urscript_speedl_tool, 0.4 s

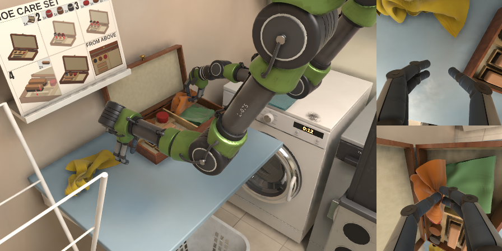R 4 836 1374, -32 92 23, 75 40 -53, 0, tips 0 -4 145, 12 8 148, -12 10 146. L -216 828 971, -10 99 8, 44 -3 90, 35, tips 0 27 146, 12 -25 146, -12 -26 147. Base. Camera 1815, 0 59 81, 100 1 0

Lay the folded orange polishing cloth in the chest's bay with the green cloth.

speedl(in_tool([-0.006, 0.073, 0.012, 0.07, 0.00, 0.00]), a=5) # right
rq_move(255) # right
set_thumb([0.000, 0.000, 0.000]) # right
set_index([0.000, 0.000, 0.000]) # right
set_middle([0.000, 0.000, 0.000]) # right
speedl(in_tool([0.000, 0.000, 0.000, 0.00, 0.00, 0.00]), a=5) # left
rq_move(183) # left
set_thumb([0.000, 0.000, 0.000]) # left
set_index([0.000, 0.000, 0.000]) # left
set_middle([0.000, 0.000, 0.000]) # left
set_base([0.000, 0.000, 0.000])
